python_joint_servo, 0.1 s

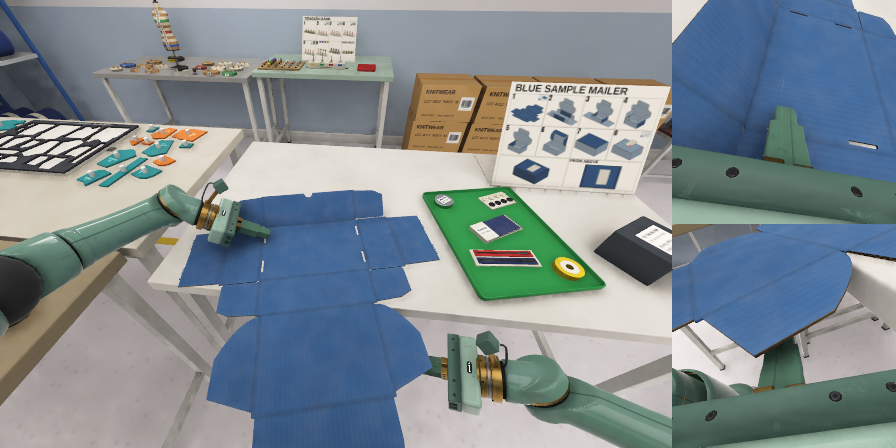R joints 37 59 -73 110 -39 27 -119, 371 -100 760, 16 94 -30, 99 -17 0, 0. L joints 70 47 -72 61 -62 70 -110, 613 247 818, 21 -83 -52, -97 -24 0, 0. Torso joints 248. Base. Head 7 44. Camera 185 10 1287, 71 9 -69, 13 -99 0
right.servo_j([0.651, 1.026, -1.274, 1.913, -0.688, 0.478, -2.072])
right.gripper.move(0.000)
left.servo_j([1.216, 0.820, -1.255, 1.058, -1.090, 1.221, -1.917])
left.gripper.move(0.000)
torso.move(0.248)
base.move(0.000, 0.000, 0.000)
head.move(0.126, 0.767)

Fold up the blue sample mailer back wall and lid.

right.servo_j([0.710, 0.970, -1.344, 1.933, -0.735, 0.380, -1.962])
left.servo_j([1.216, 0.814, -1.266, 1.052, -1.102, 1.216, -1.909])
